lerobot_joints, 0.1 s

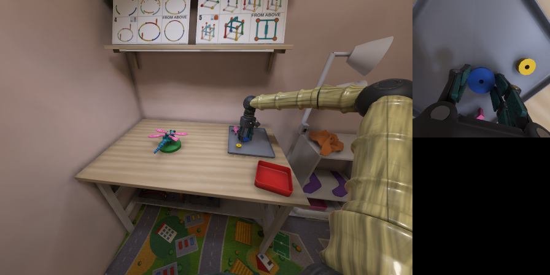R joints 132 54 32 88 -64 -71 18, 774 -520 31, -1 0 -100, 1 100 0, 52. Torso joints 402. Base. Head -19 33. Camera 135 -30 531, 79 -27 -55, -32 -95 0
{"j1.pos": 132.5, "j2.pos": 53.7, "j3.pos": 31.8, "j4.pos": 88.4, "j5.pos": -63.8, "j6.pos": -71.4, "j7.pos": 18.4, "grip.pos": 47, "t1.pos": 402.5, "forward.pos": 0.0, "left.pos": 0.0, "turn_left.pos": 0.0, "pan.pos": -18.9, "tilt.pos": 33.2}

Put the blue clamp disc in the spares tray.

{"j1.pos": 132.1, "j2.pos": 53.6, "j3.pos": 31.5, "j4.pos": 88.6, "j5.pos": -64.1, "j6.pos": -70.7, "j7.pos": 18.4, "grip.pos": 38, "t1.pos": 402.6, "forward.pos": -0.1, "left.pos": 0.0, "turn_left.pos": 0.0, "pan.pos": -18.8, "tilt.pos": 33.2}
